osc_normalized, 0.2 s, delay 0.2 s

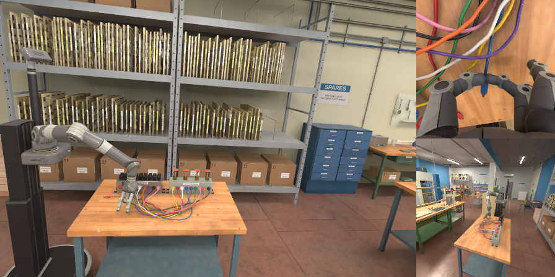R 632 -152 46, -6 -2 -100, -30 -95 4, 0, tips 0 -13 159, 30 95 176, 0 9 162, -30 102 173. Base. Camera 862 -1673 925, 18 95 -24, 98 -17 8

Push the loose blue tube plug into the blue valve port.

[-0.031, 0.043, 0.013, 0.019, -0.016, -0.133, 1.00, 0.000, 0.000, 0.000, 0.000, 0.000, 0.000, 0.000, 0.000, 0.000, 0.000, -0.013, 0.007, 0.000, 0.000, 0.000]
